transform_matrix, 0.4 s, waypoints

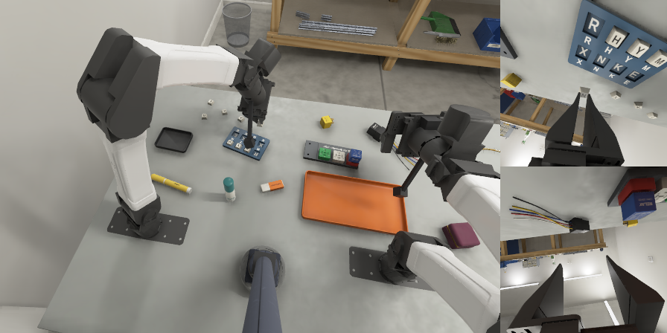R 358 -294 110, 89 8 -46, -12 99 -5, 75. L 403 71 54, 45 -18 -88, 12 98 -13, 13. Camera -93 12 629, 50 9 -86, 17 -99 0
right matrix: -0.450 -0.119 0.885 0.358 -0.098 0.992 0.084 -0.294 -0.888 -0.049 -0.458 0.110; gripper: 0.075
left matrix: -0.887 0.125 0.446 0.403 0.050 0.983 -0.175 0.071 -0.460 -0.133 -0.878 0.054; gripper: 0.013

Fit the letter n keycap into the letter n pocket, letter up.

left matrix: -0.852 0.214 0.477 0.363 0.104 0.963 -0.248 0.084 -0.513 -0.162 -0.843 0.045; gripper: 0.012
